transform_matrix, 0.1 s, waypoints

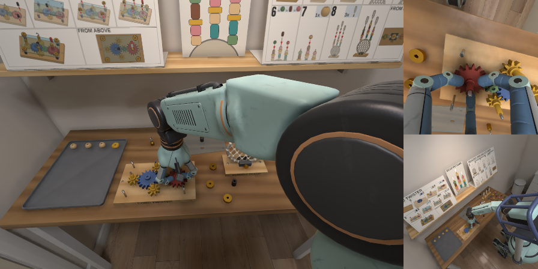R 442 271 36, 0 2 -100, 27 96 2, 30, tips 0 -22 133, 20 11 133, -20 12 132. Base. Head -3 42. Camera 105 206 518, 74 -4 -67, -5 -100 0
matrix: -0.962 0.273 -0.001 0.442 0.273 0.962 0.022 0.271 0.007 0.021 -1.000 0.036; gripper: 0.030; thumb: 0.000 -0.022 0.133; index: 0.020 0.011 0.133; middle: -0.020 0.012 0.132
base: 0.000 0.000 0.000
head: -0.051 0.733

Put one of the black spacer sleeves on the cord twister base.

matrix: -0.962 0.273 -0.001 0.442 0.273 0.962 0.022 0.271 0.007 0.021 -1.000 0.046; gripper: 0.029; index: 0.019 0.011 0.133
head: -0.055 0.734
